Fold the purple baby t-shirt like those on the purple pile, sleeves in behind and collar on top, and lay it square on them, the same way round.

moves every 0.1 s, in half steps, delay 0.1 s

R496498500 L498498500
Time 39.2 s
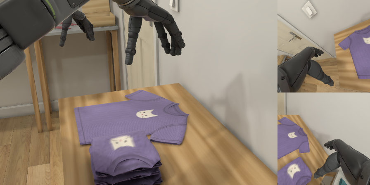C522 R509553442500600501581500559096t515488623i521606624m504606625r487607622l472604602e448527364 L449568554500600500419500441096t515512623i521394624m504394625r487393622l472396602e382564584

B502499494
B508497480
L498498500 B516495461
B522493447
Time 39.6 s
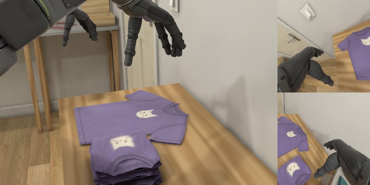C522 R509553436500600501583500556096t515488623i521606624m504606625r487607622l472604602e447528362 L454568551500600500417500444096t515512623i521394624m504394625r487393622l472396602e386564584

R506500502 B524491441
B523491442
B519493452
B511496470
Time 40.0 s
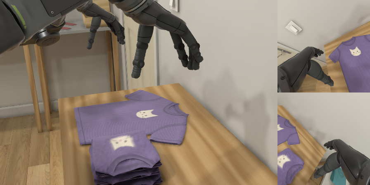C522 R514553415499600501591500542096t515488623i521606624m504606625r487607622l472604602e440527352 L478568536500600500409500458096t515512623i521394624m504394625r487393622l472396602e414564581

R490494504
hold
hold
hold
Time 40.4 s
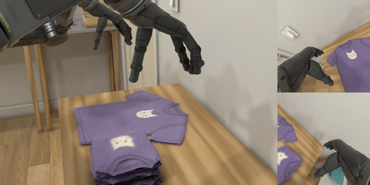C522 R513553410500600501592500538096t515488623i521606624m504606625r487607622l472604602e436528348 L481568533500600500408500461096t515512623i521394624m504394625r487393622l472396602e423563579

hold
hold
hold
hold
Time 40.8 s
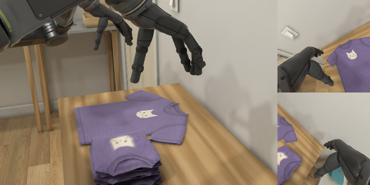C522 R514553410500600501592500538096t515488623i521606624m504606625r487607622l472604602e437527349 L482568533500600500408500461096t515512623i521394624m504394625r487393622l472396602e423564578

hold
R498500498
R502506492502500500500
R504514484506500502500e500528490
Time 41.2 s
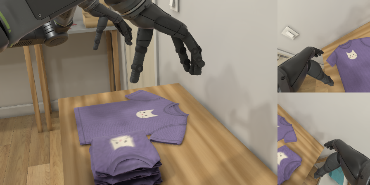C522 R514553410500600501592500538096t515488623i521606624m504606625r487607622l472604602e437528349 L482568533500600500408500461096t515512623i521394624m504394625r487393622l472396602e423564579

R505522480508500502500e500538488
R507528480510498502500e500546486 L498498500
R508538484512496504500e508558488
R510546490514492504500e512568490
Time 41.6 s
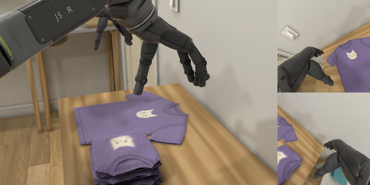C522 R515559406498600507592499539096t515488623i521606624m504606625r487607622l472604602e437535346 L482568533500600500408500461096t515512623i521394624m504394625r487393622l472396602e423564578

R512556502514488506500e522576497
R515560520514484504500e532576503
R517562539512480504500e542578515
R518558561510474502500e553578526
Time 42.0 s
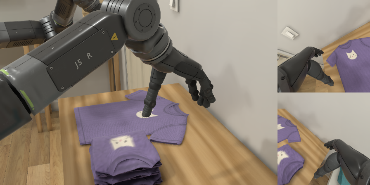C522 R518570408493598517588498547096t515488623i521606624m504606625r487607622l472604602e441549345 L482568533500600500408500461096t515512623i521394624m504394625r487393622l472396602e423563578

R518554579508470502500e561570536
R515544598506466500500e567558546
R509536610502462498500e572544556
R504524620500460494500e572532562
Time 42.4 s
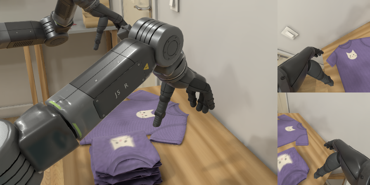C522 R522581425487597519576497565096t515488623i521606624m504606625r487607622l472604602e453564352 L482568533500600500408500461096t515512623i521394624m504394625r487393622l472396602e423564578

R500514622496458490500e572516566
R497504618494460488500e568502568
R493498610490462488500e562492568
R489494600490466486500e552484564
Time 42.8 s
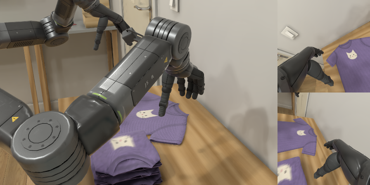C522 R522584449489599513553495584096t515488623i521606624m504606625r487607622l472604602e467568366 L482568533500600500408500461096t515512623i521394624m504394625r487393622l472396602e423564578

R487490586488470486500e544480557
R486488574490474486500e537478551
R488490558490480488500e529478543
R491492540492486490500e519482531
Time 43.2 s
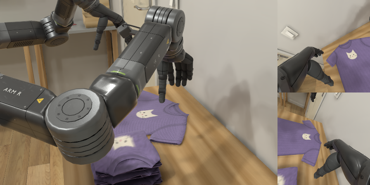C522 R521583465496600503535498594096t515488623i521606624m504606625r487607622l472604602e477564378 L482568533500600500408500461096t515512623i521394624m504394625r487393622l472396602e423564578

R493494524496490494500e511490520
R494494512
hold
hold
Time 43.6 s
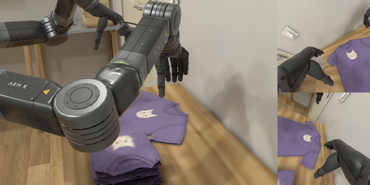C522 R520582469500600500529500596096t515488623i521606624m504606625r487607622l472604602e479561382 L482568533500600500408500461096t515512623i521394624m504394625r487393622l472396602e423563578

hold
R498498502
hold
hold
R496496502
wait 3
R498496504498498500500t500503501i500497501m500497500r500497500l500498501 L494498492500508500500t500497501i500503501m500503500r500503500l500502501
R498496506498496500500t500508501i500492501m500491500r500491500l500494503 L488498484500514500500t500492501i500508501m500509500r500509500l500506503e496492508
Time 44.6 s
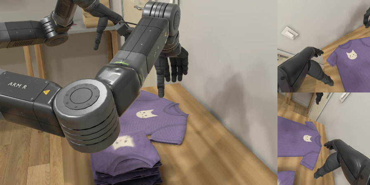C522 R520582469500600500529500596096t515488623i521606624m504606625r487607622l472604602e479561382 L482568533500600500408500461096t515512623i521394624m504394625r487393622l472396602e423563578

R500498508500494500500t500511501i500489501m500488500r500488500l500492504 L487500478500520500500t500488501i500511501m500512500r500512500l500508504e490484514
R500500508500494500500t500511500i500488500m500488500r500488500 L485500478500522500500t500489500i500512500m500512500r500512500e488478516
R502498508500494498500t500511500i500489500m500488500r500488500l501496502 L485502474500524500500t500489500i500511500m500512500r500512500l501504502e486478516
R502502510500494500500t500512500i500489500m500488500r500488500l501493503 L483506471500524500500t500488500i500511500m500512500r500512500l501507503e486478516
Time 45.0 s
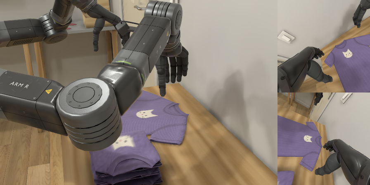C522 R520582471500600500526500597080t515499624i521594626m504595625r488595622l472597606e480561384 L480568529500600500404500473080t515501624i521406626m504405625r488405622l472403606e422561580

R502502510500492500500t500513500i500489500m500488500r500489500l501488503 L483506469498526500500t500488500i500511500m500512500r500512500l501512503e488480514
R502504512500492500500t500512500i500495500m500498500r500495500l500490502 L483508469498528500500t500488500i500505500m500502500r500505500l500510502e492494510
R502504514500492500500t500501500i500499500m500499500l500497501 L483510467498530500500t500499500i500501500m500501500l500503501
R504504514500492500500t500499500i500499500m500499500r500498500l500497500 L483510465500532500500t500501500i500501500m500501500r500502500l500503500
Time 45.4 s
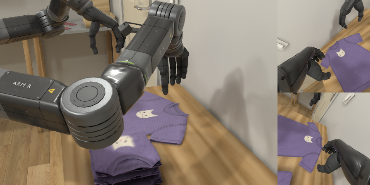C522 R521583472500600500521500598053t515513624i521581625m504582625r488582622l473585609e481562386 L477570523500600500400500491054t515487624i521419625m504418625r488419622l473415609e420557583

R504508514500492500500t501514498i500490499m500493499 L481514463500532500500t501486498i500510499m500507499r500502500
R504510514500492498500t500501500i500498500m500498500l500500499 L483516463500532500500t500499500i500502500m500502500l500500499
R504512516500490498500t500507500i500496500m500497500l500499499 L483520463498534500500t500493500i500504500m500503500l500501499
R506512516500490500500t499493500i500504500m500501500 L481522463498534500500t499507500i500496500m500499500
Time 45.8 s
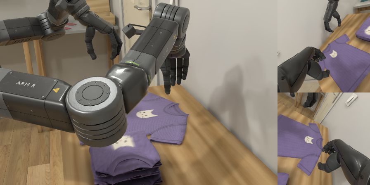C522 R522585475500600500515500599041t516521624i521576625m504578625r488580622l473583609e483563389 L474573515500600501401500513041t516479624i521424625m504421625r488420622l473417609e420560582

R505514520500490500500t500496500i500502500l500498500 L481524463498534500500t500504500i500498500
R505514520500492500500m500501500 L481526463500536500500m500499500
R505516520500490500500 L481528463500536500500
R505516520500490500500 L481530463500536498500e502536490
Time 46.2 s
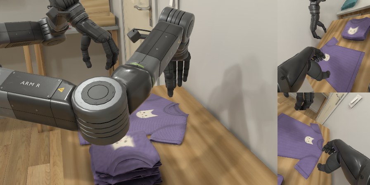C522 R524588479500600500509500600049t515515624i521579625m504579625r488580622l473582609e484564394 L471578508500600500407500537049t515485624i521421625m504421625r488420622l473418609e420565581

R505518520500490500500 L483532463498534500500e502540488
R505520520500492500500 L483532465498534500500
R507520520500492498500 L483534465500534500500
R507520520500490498500 L483534465500534500500
